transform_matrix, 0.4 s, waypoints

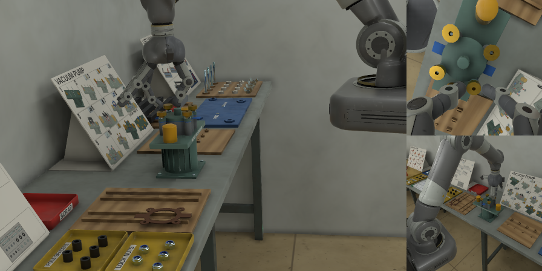R 606 140 191, 0 0 -100, 82 57 0, 26, tips 0 -26 176, 30 124 158, 0 23 178, -30 122 159. Base. Camera -161 1557 541, 41 -87 -27, -91 -41 -6
matrix: -0.568 0.823 0.004 0.606 0.823 0.568 -0.002 0.140 -0.004 0.002 -1.000 0.191; gripper: 0.026; thumb: 0.000 -0.026 0.176; index: 0.030 0.124 0.158; middle: 0.000 0.023 0.178; ring: -0.030 0.122 0.159
base: 0.000 0.000 0.000

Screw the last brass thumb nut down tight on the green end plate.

matrix: -0.992 0.129 -0.003 0.605 0.129 0.992 -0.001 0.140 0.003 -0.001 -1.000 0.189; index: 0.030 0.125 0.157; ring: -0.030 0.125 0.156
